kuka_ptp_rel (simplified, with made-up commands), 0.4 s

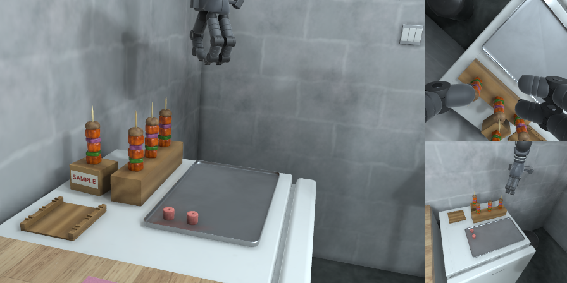R joints 130 43 -127 107 -75 24 26, 739 -320 287, 1 0 -100, -53 85 -1, 44, tips 0 -34 159, 15 32 160, -15 32 160. Torso joints 712. Base. Camera 625 708 419, 8 -95 -31, -99 -11 6

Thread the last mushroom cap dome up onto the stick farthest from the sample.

PTP_REL {A1 0.55, A2 0.44, A3 -0.25, A4 1.18, A5 0.16, A6 -0.06, A7 0.65}
GRIP(43.9)
SET_torso({t1 1.0})
